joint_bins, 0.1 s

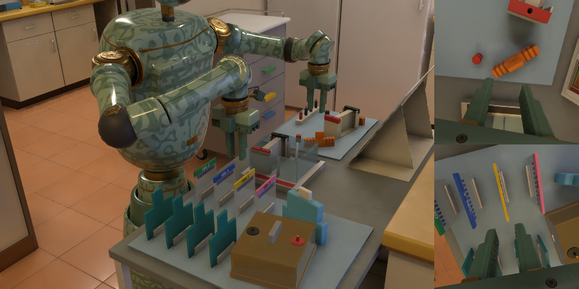R joints 91 47 -69 114 -139 131 -72, 464 -207 190, 1 1 -100, 100 0 1, 22. L joints 71 54 -52 113 131 -137 5, 467 277 148, 0 -1 -100, 99 -15 0, 34. Torso joints 261. Base. Camera 1043 -1094 725, -53 73 -43, 82 57 -5

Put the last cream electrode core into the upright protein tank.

128 128 128 128 128 128 128 52 123 134 136 118 126 128 107 85 128 128 128 128
